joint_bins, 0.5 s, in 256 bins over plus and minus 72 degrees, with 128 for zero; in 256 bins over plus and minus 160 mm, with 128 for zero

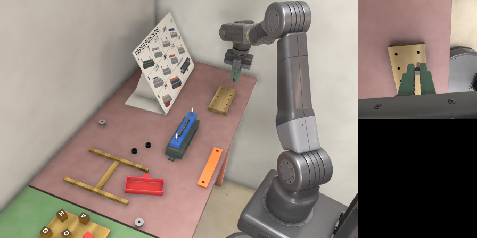R joints 36 44 70 0 66 -139, 485 -394 91, 0 0 -100, -97 -23 0, 8. Torso joints 383. Base. Camera 18 801 908, 40 -65 -65, -82 -57 7

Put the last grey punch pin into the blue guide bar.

111 112 144 128 128 145 0 128 128 128 128
